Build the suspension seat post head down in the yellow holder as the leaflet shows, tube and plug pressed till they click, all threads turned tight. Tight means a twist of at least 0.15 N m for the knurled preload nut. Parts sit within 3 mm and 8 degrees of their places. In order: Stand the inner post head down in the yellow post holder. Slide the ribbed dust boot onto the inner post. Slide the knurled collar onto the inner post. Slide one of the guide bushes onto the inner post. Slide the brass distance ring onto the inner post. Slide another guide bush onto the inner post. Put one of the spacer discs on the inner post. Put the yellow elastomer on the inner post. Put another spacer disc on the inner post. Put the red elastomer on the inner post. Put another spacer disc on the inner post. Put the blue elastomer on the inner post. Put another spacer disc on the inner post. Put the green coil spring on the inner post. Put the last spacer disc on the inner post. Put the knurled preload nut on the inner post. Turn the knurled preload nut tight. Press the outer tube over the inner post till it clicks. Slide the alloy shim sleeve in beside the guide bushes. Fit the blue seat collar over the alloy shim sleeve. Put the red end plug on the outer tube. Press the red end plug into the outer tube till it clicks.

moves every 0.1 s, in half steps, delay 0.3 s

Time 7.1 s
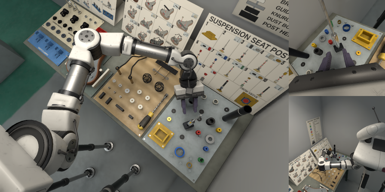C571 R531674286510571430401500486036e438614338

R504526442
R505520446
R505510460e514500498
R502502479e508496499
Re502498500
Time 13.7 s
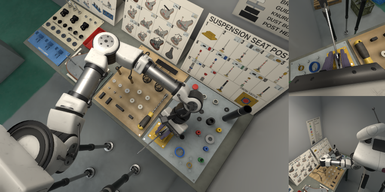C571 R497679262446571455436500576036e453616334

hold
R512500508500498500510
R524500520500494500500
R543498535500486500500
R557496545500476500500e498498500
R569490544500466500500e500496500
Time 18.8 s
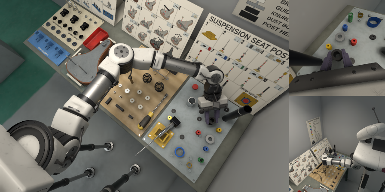C571 R556685277510571430401500486029e462622330

R423414500e427448525
R424416494498498502500
R425412491
R420420486500498500500e421450510
R420420486500498500500e418452507
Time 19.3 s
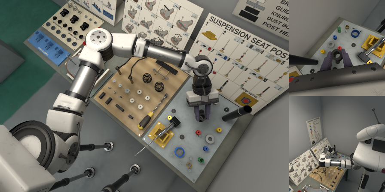C571 R539665277511571430401500485029e443608337

R418420486e419452500
R417420491498502500500e420460496
R417422493e421466492
R420420494498504500500e423470490
R424426494e428474487
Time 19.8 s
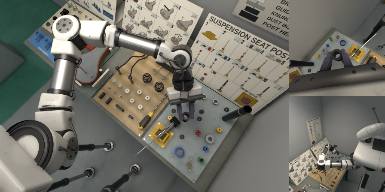C571 R519644274512571431401500483029e422596338

R432434494498504500500e438476485
R450452495e457486487
R470470493
R487486496
R496494499
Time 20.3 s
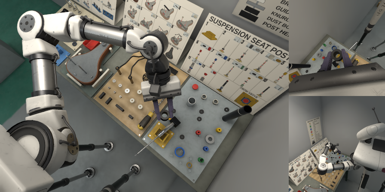C571 R499626273511571430401500485029e405589335

hold
hold
R504500487
R508500474
R511500457
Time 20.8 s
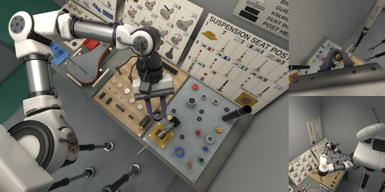C571 R497623272510571430401500486029e404589334

R512504453e530506507
R507516462e528530511
R505532481
R501552494
R500568498
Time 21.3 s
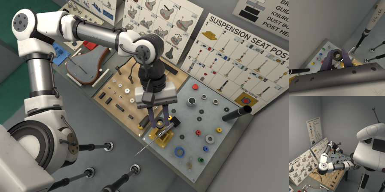C571 R499624264510571430401500486029e409591336

R500578500
R500580500
R498580500e502524502
R498578500e502524502
R498572502
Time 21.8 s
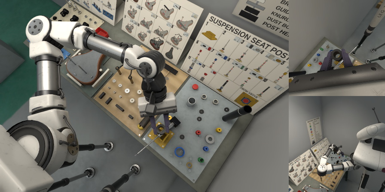C571 R499639262510570430401500486029e410600337

R498564500
R500548500
R500534500
R500532500
R500540500
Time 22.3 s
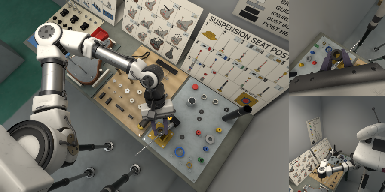C571 R499657262510570430401500486029e410607338

R500558500
R498570500e508524501
R498576500e510528498
R498574502502500502500
R500558500
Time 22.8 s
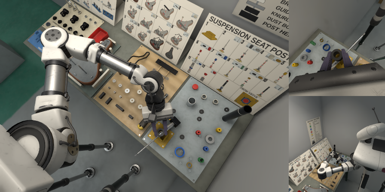C571 R499669262510570430401500486029e411613338

R498544500
R499532504
hold
hold
hold
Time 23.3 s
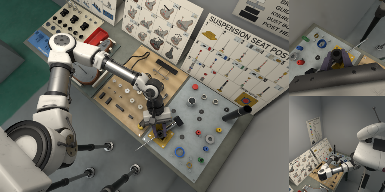C571 R499681261511570429401501486029e412618337

R499508508
R499492508
R501468506
R504446501
R520448500498502498500
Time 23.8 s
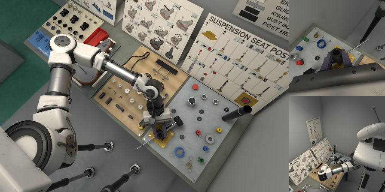C571 R498681261510570429401500486029e412618338

R543464504496506499500
R573476509492510499500e574512505
R596480513490510500500e596520501
R608488515486510499500e604538493
R613500518481510497500e603550485
